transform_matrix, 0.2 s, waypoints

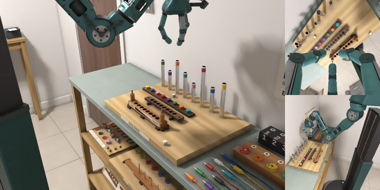R 438 -279 309, 0 0 -100, -99 13 0, 32, tips 0 -24 152, 21 12 152, -21 12 152. Base. Camera -413 -774 573, 71 55 -44, 59 -80 -5
matrix: -0.128 -0.992 0.000 0.438 -0.992 0.128 -0.002 -0.279 0.002 -0.001 -1.000 0.309; gripper: 0.032; thumb: 0.000 -0.024 0.152; index: 0.021 0.012 0.152; middle: -0.021 0.012 0.152
base: 0.000 0.000 0.000

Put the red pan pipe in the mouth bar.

matrix: -0.120 -0.993 -0.002 0.439 -0.993 0.120 -0.003 -0.278 0.003 0.001 -1.000 0.309; thumb: 0.000 -0.024 0.153; index: 0.021 0.012 0.153; middle: -0.021 0.012 0.153
base: 0.000 0.000 -0.048
